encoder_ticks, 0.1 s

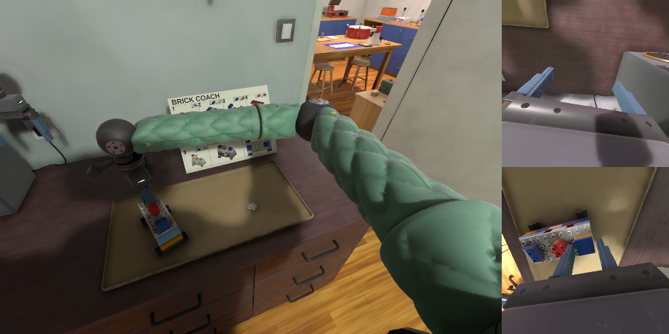R joints 83 10 -89 104 -97 91 -23, 619 207 118, 0 0 -100, 89 46 0, 41. L joints 80 66 -67 96 -93 104 -151, 776 520 261, 0 0 -100, 0 100 0, 110. Torso joints 640. Camera 147 -11 606, 73 -16 -66, -21 -98 1
2990,2161,1039,3233,940,3087,1783,41,2959,2794,1283,3143,989,3229,335,110,640

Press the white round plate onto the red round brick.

2991,2161,1039,3232,940,3088,1783,46,2959,2795,1283,3144,989,3229,335,110,640
